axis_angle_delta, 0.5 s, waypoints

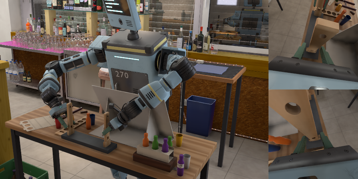R 467 -171 77, 1 70 -71, 100 -2 0, 49. L 472 100 110, -2 -71 -71, -100 2 1, 50. Base. Camera 1634 921 791, -83 -47 -31, -50 86 1

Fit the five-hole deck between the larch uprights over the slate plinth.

right position: -0.2 -2.5 2.4; rotation: 0.46 0.68 -0.57 0.4
left position: 0.1 3.3 3.6; rotation: 0.87 0.03 -0.50 0.1
base: 0.1 0.0 0.0
